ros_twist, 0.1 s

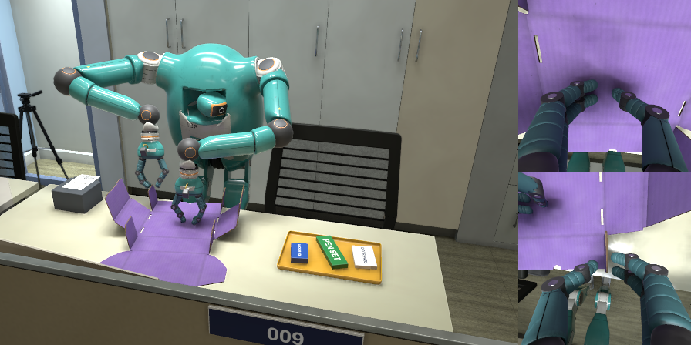R 398 -120 83, 27 9 -96, 10 -99 -6, 18, tips 0 -18 145, 12 17 146, -12 18 146. L 506 38 20, 8 -2 -100, 9 -100 3, 19, tips 0 19 145, 12 -18 146, -12 -17 146. Base. Camera 1747 441 762, -90 -13 -41, -15 99 2

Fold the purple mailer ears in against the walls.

right_twist: {linear: {x: 0.001, y: 0.003, z: -0.027}, angular: {x: 0.00, y: 0.00, z: 0.00}}
right_gripper: {position: 0.010}
right_thumb: {thumb_x: 0.000, thumb_y: 0.012, thumb_z: 0.000}
right_index: {index_x: 0.000, index_y: 0.000, index_z: 0.000}
right_middle: {middle_x: 0.000, middle_y: 0.000, middle_z: 0.000}
left_twist: {linear: {x: 0.010, y: 0.002, z: -0.007}, angular: {x: 0.00, y: 0.00, z: 0.00}}
left_gripper: {position: 0.019}
left_thumb: {thumb_x: 0.000, thumb_y: 0.000, thumb_z: 0.000}
left_index: {index_x: 0.000, index_y: 0.000, index_z: 0.000}
left_middle: {middle_x: 0.000, middle_y: -0.013, middle_z: 0.003}
cmd_vel: {linear: {x: 0.000, y: 0.000}, angular: {z: 0.00}}
